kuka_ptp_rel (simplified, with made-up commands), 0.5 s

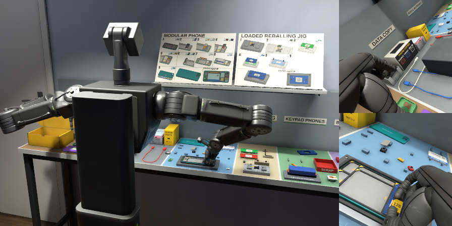R joints 60 80 -101 121 24 -24 86, 416 -260 25, 0 37 -93, 100 1 0, 7, tips 15 25 90, 15 52 92, 6 37 53, -8 36 47, -18 35 43. L joints 133 116 -131 108 115 -57 -44, 386 421 171, 15 -30 -94, -81 51 -29, 81, tips 13 10 103, 18 -89 104, 3 -89 105, -11 -90 102, -24 -88 86. Torso joints 770. Base. Camera -995 -499 667, 92 28 -26, 29 -96 0

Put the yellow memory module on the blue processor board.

R: PTP_REL {A1 -0.56, A2 -0.41, A3 0.15, A4 -0.44, A5 -0.87, A6 0.14, A7 0.72}
R: GRIP(0.0)
R: SET_thumb({thumb_x 0.0, thumb_y -3.7, thumb_z 1.2})
R: SET_index({index_x -1.1, index_y 4.2, index_z 1.9})
L: PTP_REL {A1 0.03, A2 -0.08, A3 -0.08, A4 -0.06, A5 0.02, A6 0.05, A7 0.00}
